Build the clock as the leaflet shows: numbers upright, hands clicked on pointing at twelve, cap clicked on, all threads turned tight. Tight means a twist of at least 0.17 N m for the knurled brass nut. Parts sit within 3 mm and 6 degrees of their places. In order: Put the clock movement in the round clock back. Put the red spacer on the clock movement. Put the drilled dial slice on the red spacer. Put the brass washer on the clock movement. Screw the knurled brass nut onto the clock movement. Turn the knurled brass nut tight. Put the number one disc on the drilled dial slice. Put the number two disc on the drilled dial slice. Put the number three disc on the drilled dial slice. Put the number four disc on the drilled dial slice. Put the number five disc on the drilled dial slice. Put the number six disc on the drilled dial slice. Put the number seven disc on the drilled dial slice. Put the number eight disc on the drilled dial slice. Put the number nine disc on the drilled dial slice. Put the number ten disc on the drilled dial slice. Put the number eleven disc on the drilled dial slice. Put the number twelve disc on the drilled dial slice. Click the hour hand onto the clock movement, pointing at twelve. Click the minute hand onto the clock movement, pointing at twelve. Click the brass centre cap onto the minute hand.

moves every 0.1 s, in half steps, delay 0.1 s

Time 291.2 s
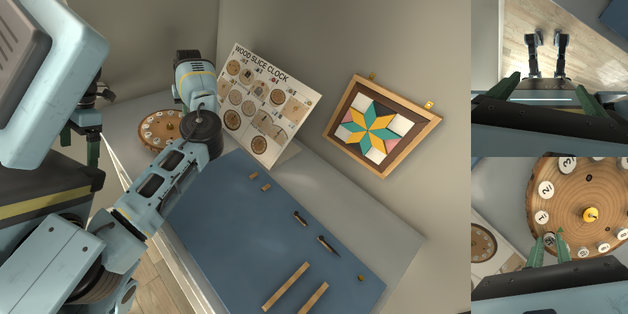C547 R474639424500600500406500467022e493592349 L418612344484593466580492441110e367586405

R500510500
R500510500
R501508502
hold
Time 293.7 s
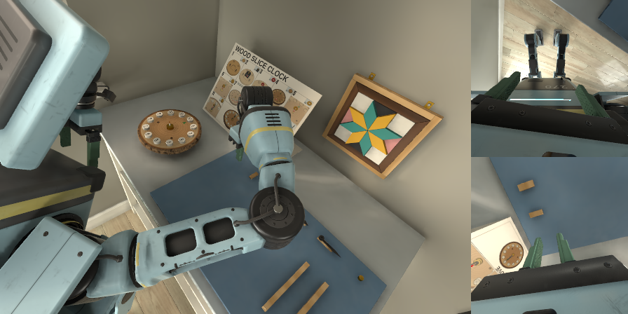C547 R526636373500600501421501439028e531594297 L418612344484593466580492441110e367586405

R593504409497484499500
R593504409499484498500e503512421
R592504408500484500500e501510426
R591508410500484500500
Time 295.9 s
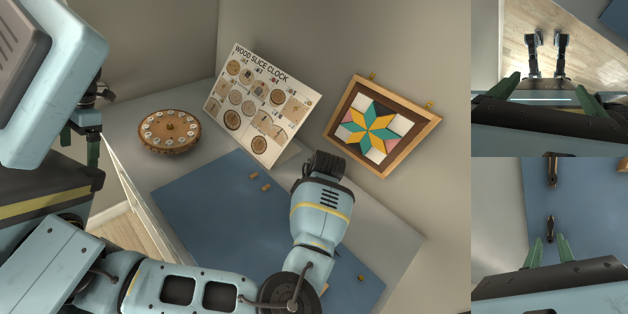C547 R565650336500600500443500418025e533604266 L418612344484593466580492441110e367585405

hold
R500498500
R500484500
R498462501
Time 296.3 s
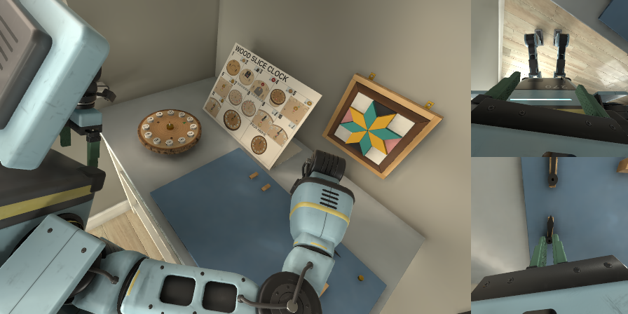C547 R565650336500600500443500418012e533604266 L418612344484593466580492441110e367585405

R487432510500496500500
R470414523500488500500
R442430542500476500500e499472530
R416460559498464501500
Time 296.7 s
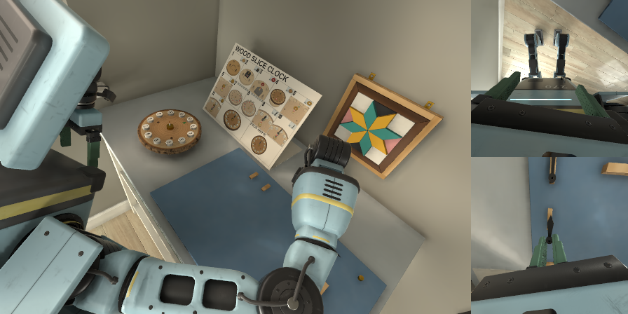C547 R562637338500600501447501415012e533601268 L418612344484593466580492441110e367585405

R402482569498458501500
R398496573500458500500
R398500573500458500500
R399500570501458502500e495480558
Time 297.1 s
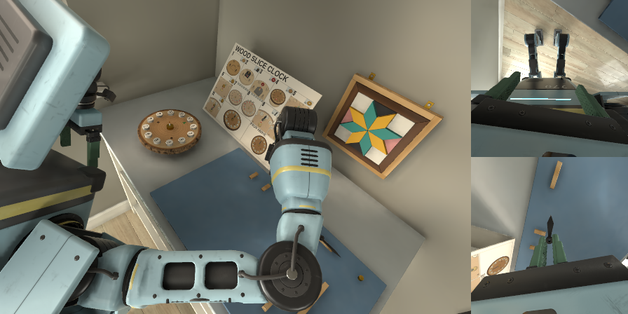C547 R542631352501600500473500404012e533597278 L418612344484593466580492441110e367586405

R399500572501458502500
R398500573501458502500
R399502572500458500500
R399500572500458500500e477484582
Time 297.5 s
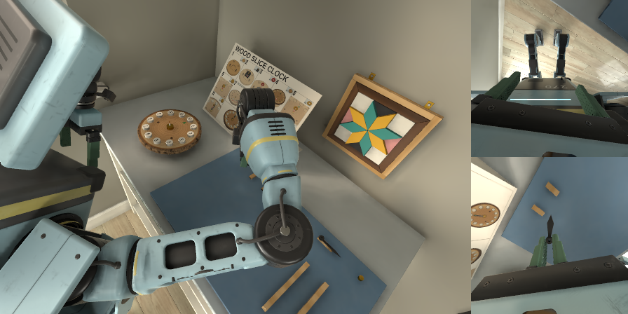C547 R520631368500600500505500400012e531593293 L418612344484593466580492441110e367585405

R399500572500458500500e470482583
R398498573503458501500e464486588
R399500572501458502500e457486586
R398500573500456500500e447488590
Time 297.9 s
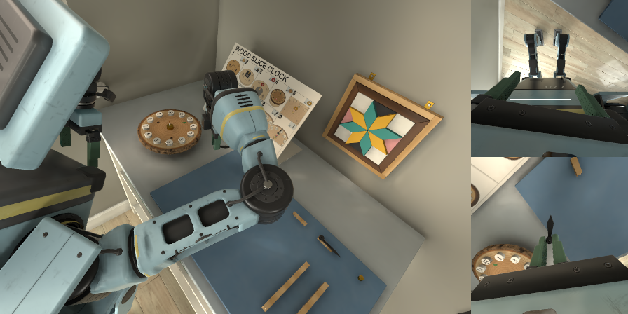C547 R497631383500600500536500407012e525590312 L418612344484593466580492441110e367585405

R399500570502458499500
R397498571502458499500
R401500569500458500500
R408502566500462500500
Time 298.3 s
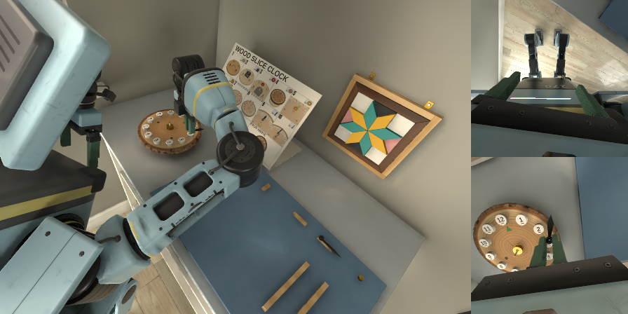C547 R475631399500600500564500423012e512588332 L418612344484593466580492441110e367586405

R426504553503470501500
R449506535503478501500
R476506516
hold
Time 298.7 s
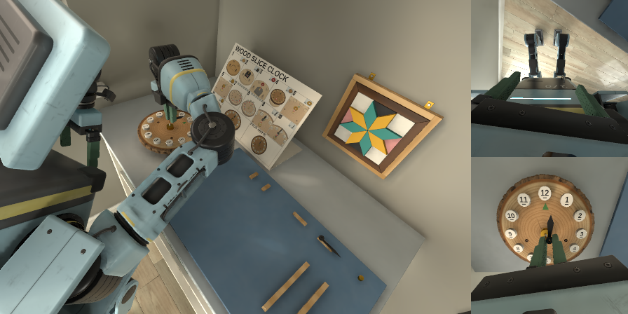C547 R459632410500600500580500441012e498589345 L418612344484593466580492441110e367586405

R501500502500500500500
hold
R500500500
hold
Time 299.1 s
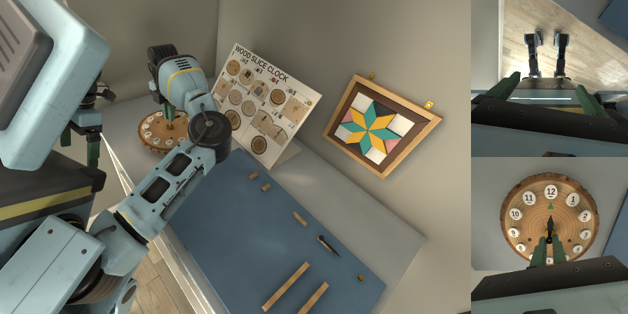C547 R458632411500600500581500442012e497589345 L418612344484593466580492441110e367586405

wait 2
R499502498500498500500
R499506496500496500500
R499514498
R500520500500498500500e504502499
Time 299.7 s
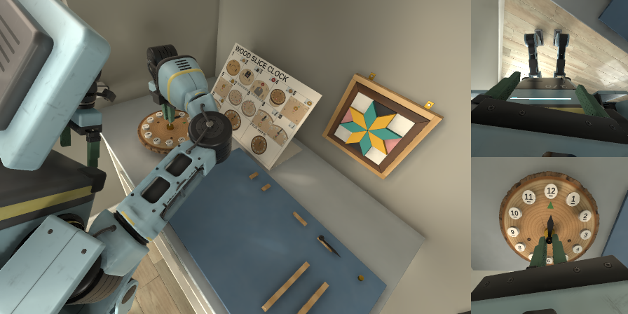C547 R458633410500600500582500443012e498589345 L418612344484593466580492441110e367586405

R500522500
R500520500
R500522500
R500520500
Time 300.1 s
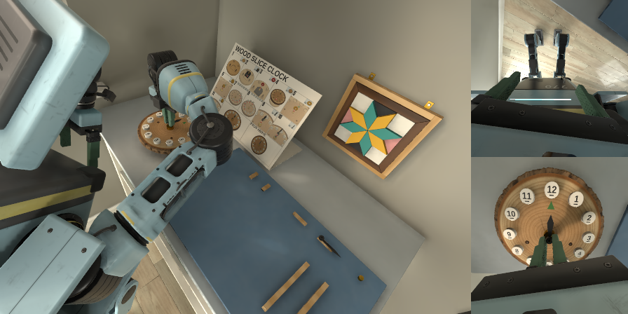C547 R457637410500600500582500443012e498590345 L418612344484593466580492441110e367586405

R500520500
R500526500
R503526501
hold
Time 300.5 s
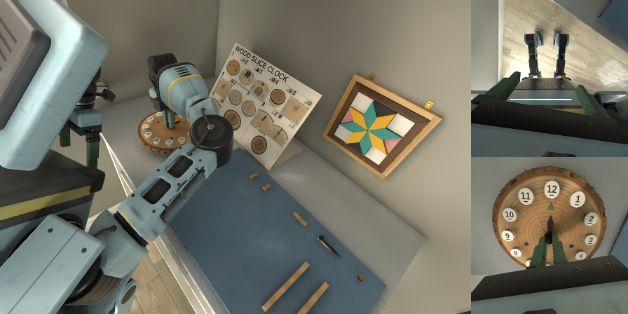C547 R457639410500600501582501443013e499591345 L418612344484593466580492441110e367586405

hold
R500514500
R500508500
R500502500
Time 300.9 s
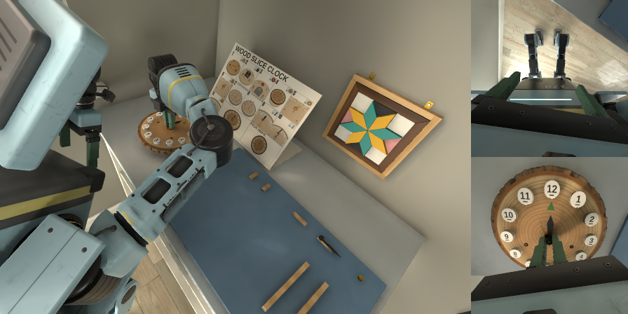C547 R457639410500600500582500443012e499591345 L418612344484593466580492441110e367586405

R500498500
R500496500
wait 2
R500496500500500500512
hold
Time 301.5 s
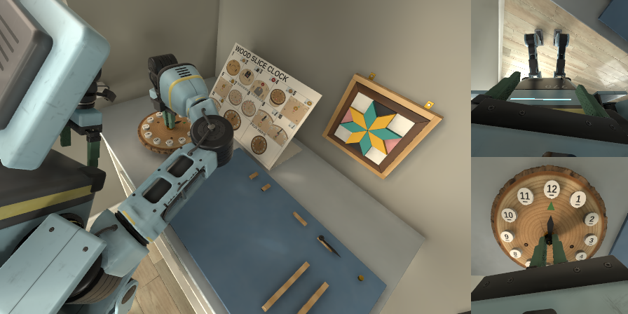C547 R457639410500600500582500443012e499591345 L418612344484593466580492441110e367586405

hold
hold
R500488500
R500466500
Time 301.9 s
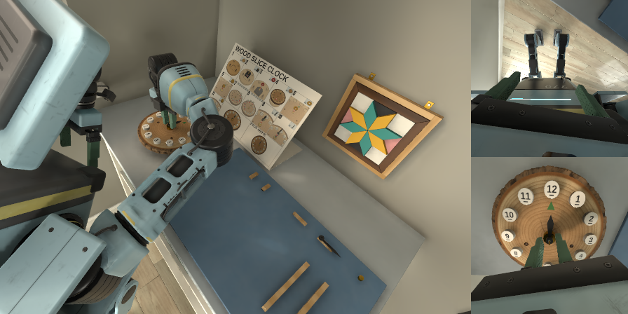C547 R458639410500600500582500443024e499591345 L418612344484593466580492441110e367586405

R518454486500506500504
R549460461500518500500
R580474441500530500500
R595490430500534500500
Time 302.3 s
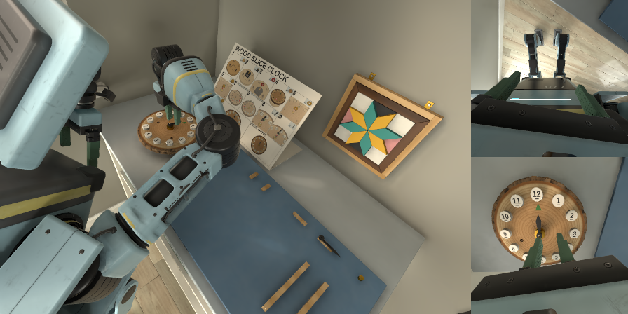C547 R465630405500600500577500436028e502587341 L418612344484593466580492441110e367586405

R597500425500536500500e576502414
R599502424498538501500e569502408
R599502424498538501500e560504407
R599502424498536501500
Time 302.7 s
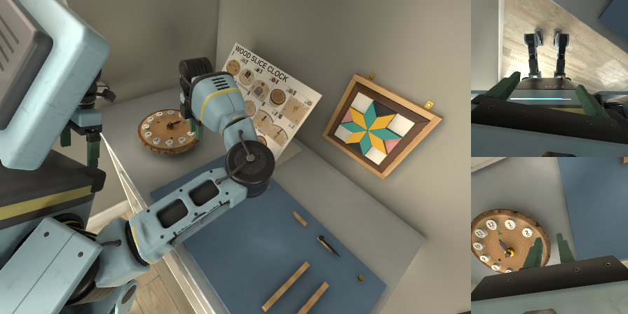C547 R486630389500600501556501417028e519588323 L418612344484593466580492441110e367586405

R599502424500536500500
R599504424500536500500
R599502424500536500500
R599502424498536501500
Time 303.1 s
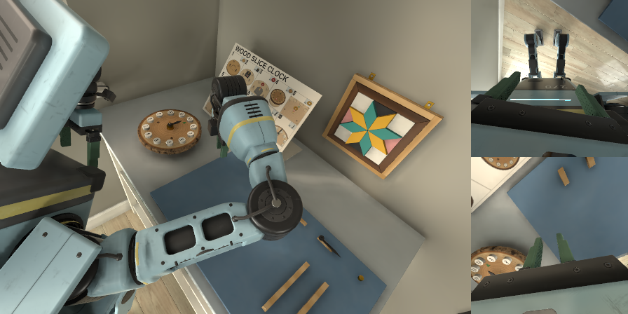C547 R508630372500600501532501405028e529591302 L418612344484593466580492441110e367585405

R599502424498538501500e516514414
R599502424497538499500e510512416
R599502424499536498500
R599502424500536500500
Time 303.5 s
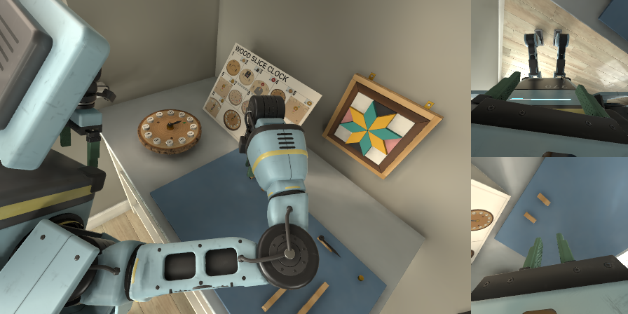C547 R530630356500600500504500400028e533595283 L418612344484593466580492441110e367586405

R597504425500536500500
R598504427498536501500
R600502426497536499500
R599502424499536498500
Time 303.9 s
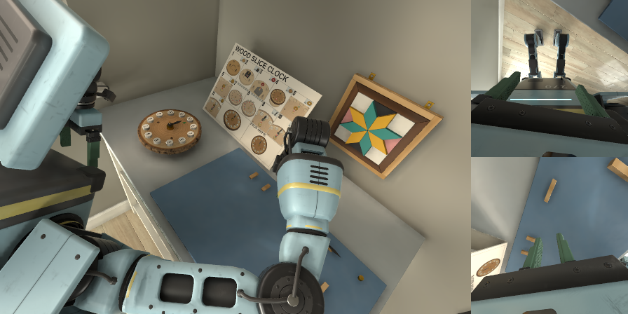C547 R551631340499600500476500403028e533599269 L418612344484593466580492441110e367586405

R599504424500538500500
R598506427500536500500
R586520436499532498500
R566542450499524498500
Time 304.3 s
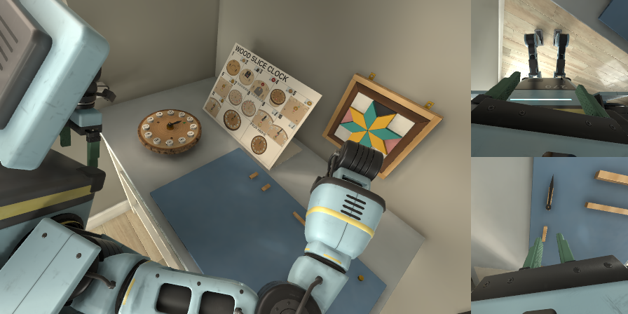C547 R573632323499600500451500413028e532602263 L418612344484593466580492441110e367586405

R543554468499516498500
R520554486499508498500
R507540495
R502518499
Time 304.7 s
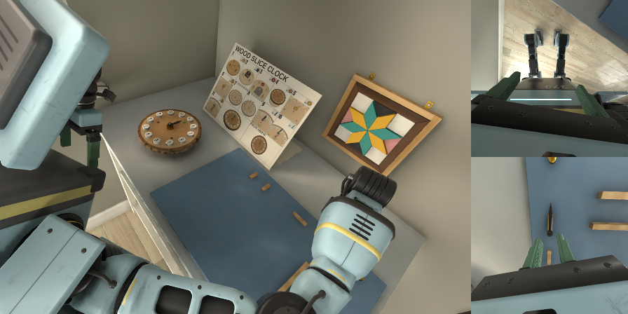C547 R580643317500600500442500418028e532604260 L418612344484593466580492441110e367586405

hold
hold
hold
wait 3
R498512501
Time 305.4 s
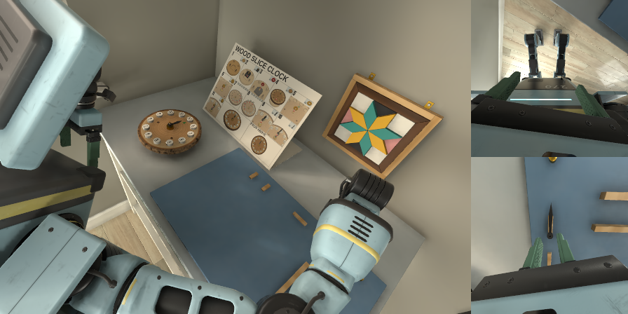C547 R581644317500600500442500418028e532605259 L418612344484593466580492441110e367585405

R496522501500498500500
R498526501
R500522500
R500512500
